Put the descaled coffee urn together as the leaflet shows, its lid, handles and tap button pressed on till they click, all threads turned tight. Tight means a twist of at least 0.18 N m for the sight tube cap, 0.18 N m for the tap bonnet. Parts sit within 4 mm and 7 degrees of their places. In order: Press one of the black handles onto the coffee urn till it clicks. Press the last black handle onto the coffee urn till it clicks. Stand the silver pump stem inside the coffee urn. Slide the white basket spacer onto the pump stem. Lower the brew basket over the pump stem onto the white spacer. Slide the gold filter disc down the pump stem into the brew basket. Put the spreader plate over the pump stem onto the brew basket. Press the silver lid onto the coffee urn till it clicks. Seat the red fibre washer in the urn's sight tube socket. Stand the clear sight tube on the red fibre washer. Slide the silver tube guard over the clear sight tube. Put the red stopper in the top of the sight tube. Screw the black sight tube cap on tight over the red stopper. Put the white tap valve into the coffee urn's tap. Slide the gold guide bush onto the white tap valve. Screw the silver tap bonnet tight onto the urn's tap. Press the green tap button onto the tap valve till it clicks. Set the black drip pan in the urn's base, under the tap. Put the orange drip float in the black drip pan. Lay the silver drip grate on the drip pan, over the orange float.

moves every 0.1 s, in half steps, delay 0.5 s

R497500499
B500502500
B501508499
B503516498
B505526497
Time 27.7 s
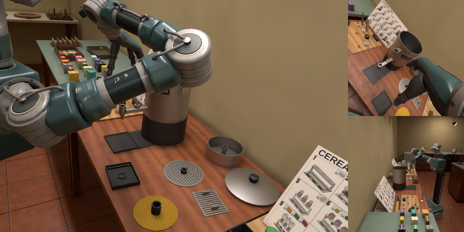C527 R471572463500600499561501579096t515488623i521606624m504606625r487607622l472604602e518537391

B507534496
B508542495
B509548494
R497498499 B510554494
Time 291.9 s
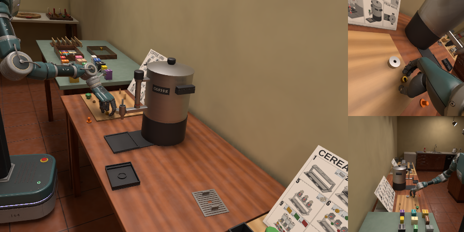C527 R436659554501600500591499459034t515522625i524571626m506571625r490540566l478539560e358593504

hold
R498488501t501509498i499495499m500495499r500500497l501500497
R498466501t500509498i499494499r500500497l501500497
R497446486m500495499r500500497e508480469
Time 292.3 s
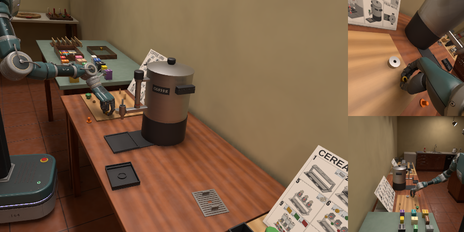C527 R436659554501600500591499459014t515532625i524560626m506562625r490540566l478539560e358593504

R498434465r500500497l500500498
R499430439t501510497r500500497l500500498
R497430422501500502500t501509497i499496498l500500498
R499430411r500501497l500501498
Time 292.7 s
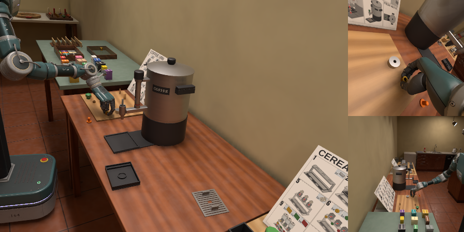C527 R436658554500600500591499459011t515534624i524559625m506561625r490540563l479539558e358593504

R507430408
R514430410e495430427
R521428411m500495498r499501499l500501498
R530428414
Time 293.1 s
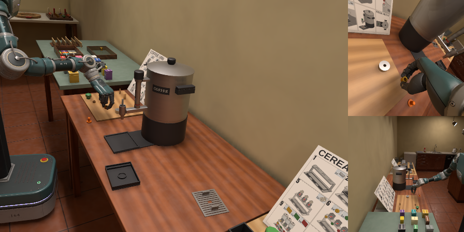C527 R436646547501600500591499459011t515533624i524558626m506560625r490540560l479540555e358588495

R539428420
R549426425t502510498r500502499
R555426429
R561430435
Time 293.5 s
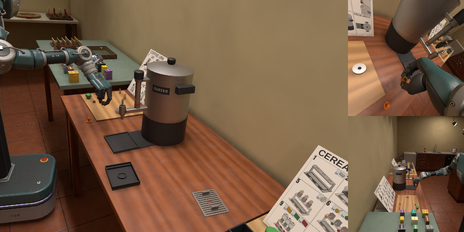C527 R437632529500600500591500459011t515533624i524558625m506560625r491541557l479540553e356576480

R564434442
R563444451499500498500
R555460459t501509497
R540484470
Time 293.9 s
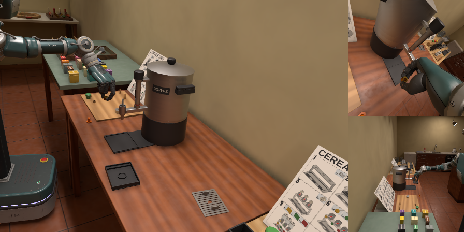C527 R446618512500600500591500459011t515533624i524558625m507560625r490542556l478541551e357563471

R522506484t501508497i500496499
R507516495
R500510500t501509497m499494497
R498502501t501510497
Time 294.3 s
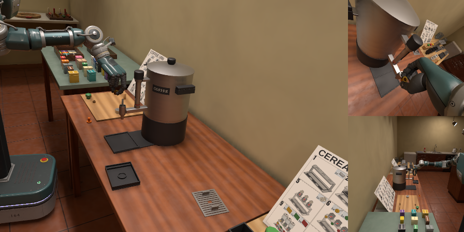C527 R459604500500600500591500459011t515534625i524558625m507560625r490543556l478541551e362558471

R498500501
Rm500495498
hold
hold
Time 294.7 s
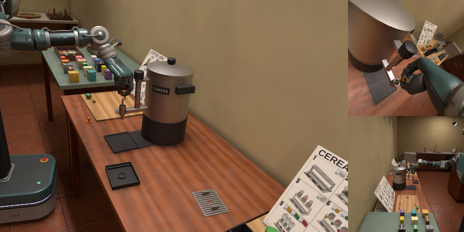C527 R465604495500600500591500459011t515533624i524558625m507560625r490543556l478541551e365559473

R497500503
R495504504
R495510504499500498500
R494510502
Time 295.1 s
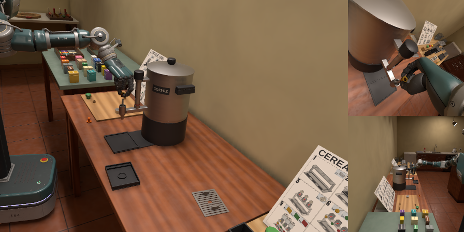C527 R465605495500600500591500459010t515534624i524558625m506560625r490543556l478541551e365559474

R496510501
R496508501
R497510503
R497510503
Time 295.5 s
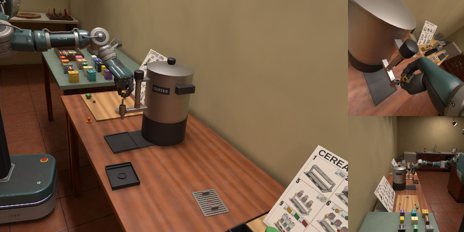C527 R465605495500600500591500459010t515534624i524558625m506560625r490543556l478541551e365560474

R498510501
R498508501
R498508501
R496508501
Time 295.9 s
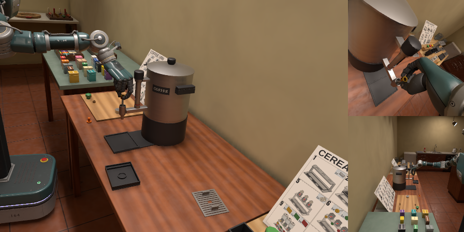C527 R465608495501600499591499459010t515534624i524558625m506560625r490543556l478541551e364560474

R496508501
R496508501
R498510501
R498510501
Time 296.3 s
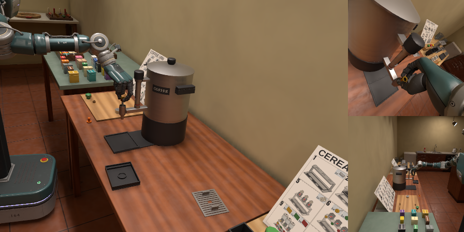C527 R465610495501600500591499459010t515534624i524558625m506560625r490543556l478541551e364561474

R497510503
R497508503
R496508501
R498506501
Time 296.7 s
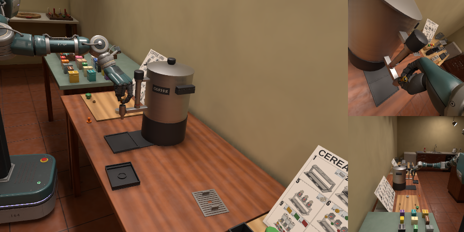C527 R465612495501600500591499459010t515534624i524558625m506560625r490543556l478541551e364562475

hold
hold
Rt500507498i499497499m500496498
Rt500502500i500499500m500499500
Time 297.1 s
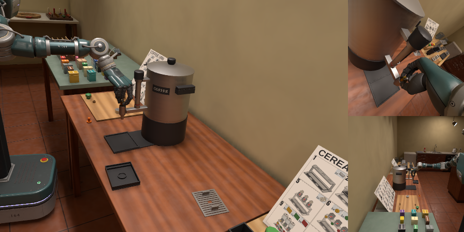C527 R465614496501600500591499459010t515534624i524558625m506560625r490543556l478541551e364563475

Rt500499500i500501500m500501500
Rt500499500i500502500m500502500
Rt500499500i500503500m500502500
Rt501498499i500504500m500503500
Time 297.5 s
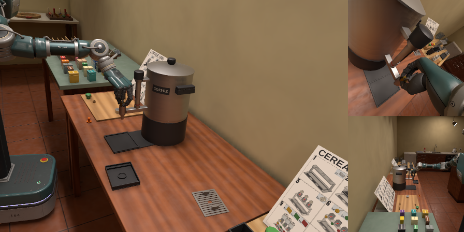C527 R465615495501600500591499459010t515534624i524558625m506560625r490543556l478541551e364564475

R496500501t501494499i500510500m500507500r500499502l500499501
Rt500489500i500514500m500514500r500498504l500499503
Rt500484500i500517500m500519500r500497505l501497504
Rt499486500i500515500m500518500r500499506l501499505
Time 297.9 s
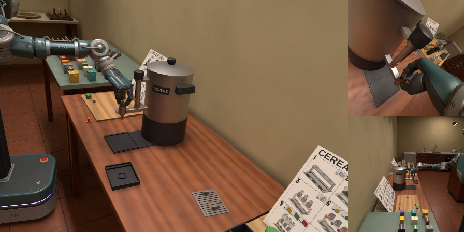C527 R465615495501600500591499459013t515531624i524558625m506561625r490543556l478541551e364564475

Rm500509500
Rm500502500r500500504l500500503
Rm500499501
Rt500499501r500500502l500500502
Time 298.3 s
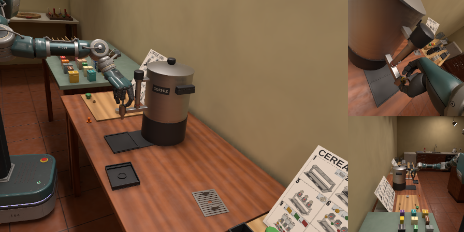C527 R465616495501600500591499459031t515524624i524570625m506571625r490541558l478540553e364564475

hold
Rr500500501l500500502
hold
hold
R498492501
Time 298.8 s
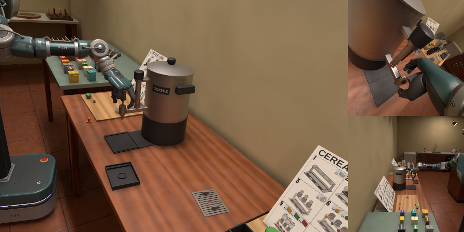C527 R465615495501600500591499459055t514512624i524582625m506582625r490540565l478539558e364564475

R498476501e504484494
R495454504
R486434507
R471430515
R447456534
R427494557
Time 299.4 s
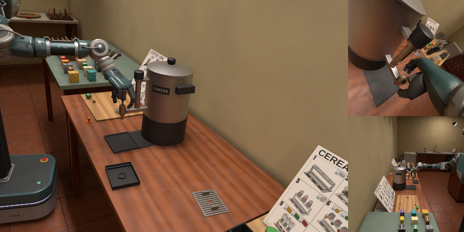C527 R465615495501600500591499459055t515512625i524582625m506582626r490540566l478539560e364563475

R433528578
R452548590501500502500
R472560598
R483562598
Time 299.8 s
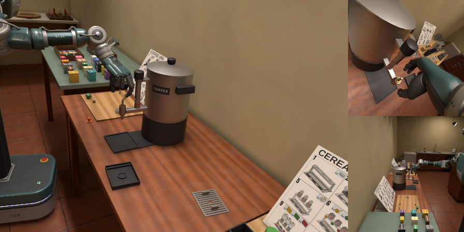C527 R462603497501600499591498459055t515512625i524582625m506582626r490540566l478539560e363558472

R487562598
R490564595e523558562
R494566594
R498564594
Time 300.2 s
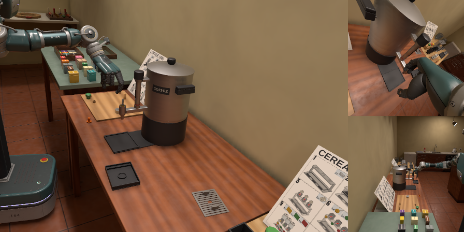C527 R450609513501600500591499459055t515512625i524582625m506582626r490540566l478539560e360560471

R501566596
R502566593500500500500
R502566587
R501564578500500500500
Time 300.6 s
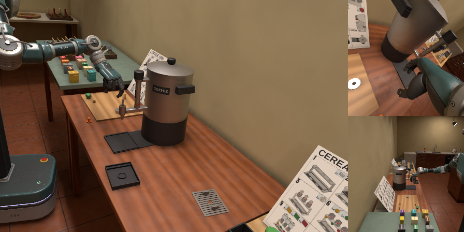C527 R448622532501600500591499459055t515512625i524582625m506582626r490540566l478539560e364574483

R499560562
R498552548e508514546
R500540528
R498530513
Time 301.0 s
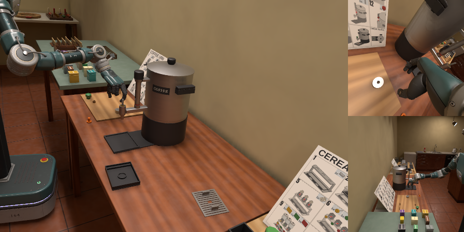C527 R448636551500600500591500459055t515512625i524582625m506582626r490540566l478539560e368584499

R497518503
R496508501
R498500501
hold
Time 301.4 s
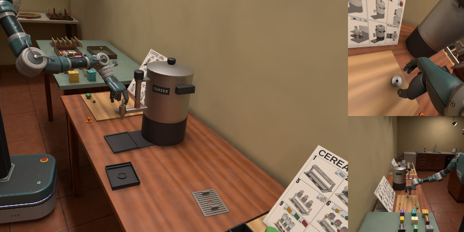C527 R449648563500600500591500459055t515512625i524582625m506582626r490540566l478539560e369590512

hold
hold
hold
hold
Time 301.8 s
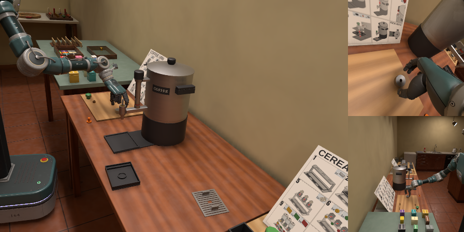C527 R449652564500600500591500459055t515512625i524582625m506582626r490540566l478539560e369591514

R498500501
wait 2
R498500501
R500514500
R500528500
R499534503
R498528501
R498514501
hold
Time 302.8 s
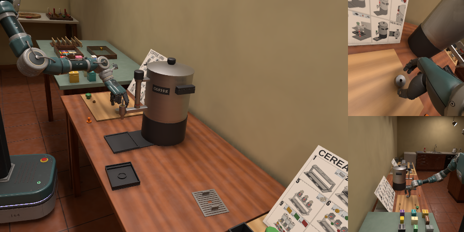C527 R449652564500600500591500459055t515512625i524582625m506582626r490540566l478539560e369591514

hold
hold
Rt500505500i500494501m500494500
R498500501t500510500i500489501m500488500
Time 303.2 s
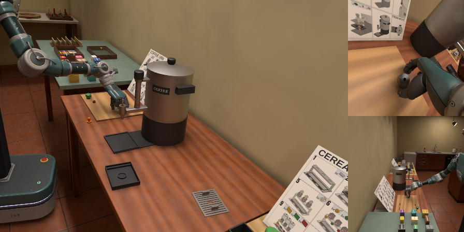C527 R450659563500600500591500459055t515512625i524582625m506582626r490540566l478539560e368592516

Rt500511499i500488500m500488499
Rt500510500i500494500m500494500
Rt500504500i500496500m500496500
Rt500501500i499498500m500498500
Rt501505498i499495499m500495498r500500498l501501498
Rt501512497i499493498m500493497r500500497
